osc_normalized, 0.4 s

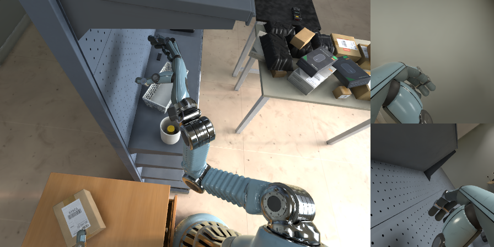R 457 -474 1408, 97 -12 -21, -5 -95 30, 106, tips 16 28 127, 25 150 128, 7 151 127, -11 152 122, -28 154 105. L 535 -6 1330, 45 -88 17, -89 -46 -1, 108, tips 16 -23 126, 25 -155 127, 7 -155 127, -11 -156 122, -28 -156 103. Camera 315 -91 1824, 0 -46 -89, -98 -20 10

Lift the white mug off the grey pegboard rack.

[-0.109, 0.011, -0.306, -0.106, 0.242, 0.337, -1.00, 0.000, 0.000, 0.000, 0.000, 0.000, 0.000, 0.000, 0.000, 0.000, 0.000, 0.000, 0.000, 0.000, 0.000, 0.000, 0.000, -0.002, 0.000, 0.000, 0.000, 0.000, -1.00, 0.000, 0.000, 0.000, 0.000, 0.000, 0.000, 0.000, 0.000, 0.000, 0.000, 0.000, 0.000, 0.000, 0.000, 0.000]
